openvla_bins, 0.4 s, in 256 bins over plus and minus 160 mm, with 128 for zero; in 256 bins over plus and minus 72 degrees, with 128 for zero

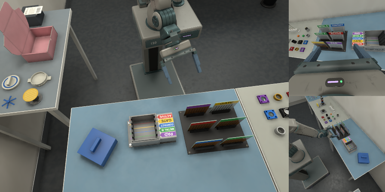R 155 -80 680, 37 91 17, -93 37 3, 110. Camera 777, -5 -48 -88

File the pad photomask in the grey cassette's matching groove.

140 142 131 132 126 133 255
